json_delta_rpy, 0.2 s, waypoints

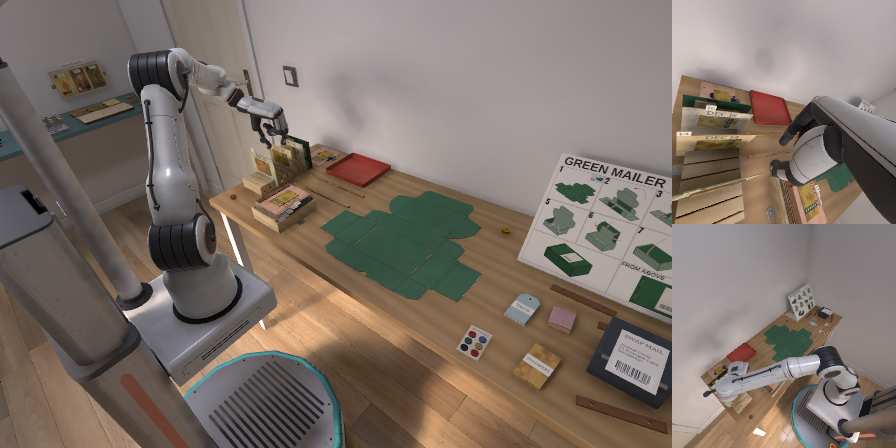R 605 341 196, 5 -9 -100, 77 -63 9, 18, tips 22 38 177, 22 92 178, 9 62 106, -14 57 94, -31 55 85. Base. Camera -144 -701 749, 55 58 -60, 66 -74 -10

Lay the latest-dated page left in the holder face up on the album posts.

{"arm": {"position": {"x": 31.9, "y": 17.0, "z": -0.1}, "rotation": {"roll": 1.5, "pitch": 0.4, "yaw": 9.1}, "grip": 0.02, "thumb": {"thumb_x": 0.0, "thumb_y": 11.1, "thumb_z": 0.0}, "index": {"index_x": 0.5, "index_y": -8.7, "index_z": -0.1}, "middle": {"middle_x": -0.1, "middle_y": 0.0, "middle_z": 0.1}, "ring": {"ring_x": -0.1, "ring_y": 0.0, "ring_z": 0.1}, "little": {"little_x": 0.3, "little_y": 0.0, "little_z": 0.1}}}
